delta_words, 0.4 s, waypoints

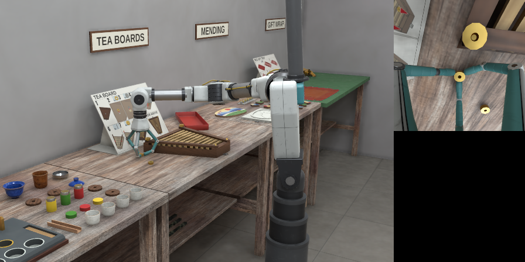R -252 706 2089, 0 100 1, 79 1 -61, 23, tips 0 -17 168, 16 9 167, -16 9 167. Base. Camera 687, 0 26 97, 100 -1 0

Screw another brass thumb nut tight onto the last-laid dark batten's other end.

R right 0 close 17t500502498i495498497m504498498 B500500500
